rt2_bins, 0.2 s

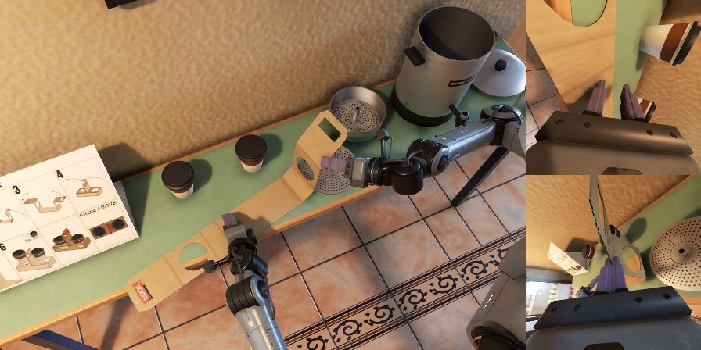R 549 -37 167, 89 21 -41, -15 -71 -69, 1. L 670 214 29, 72 -39 -57, 50 -27 82, 30. Base. Camera 290 495 1177, 31 -35 -88, -76 -65 -1

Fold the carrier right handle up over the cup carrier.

0 135 160 133 108 132 127 255 128 128 128 128 128 128 173 128 128 128
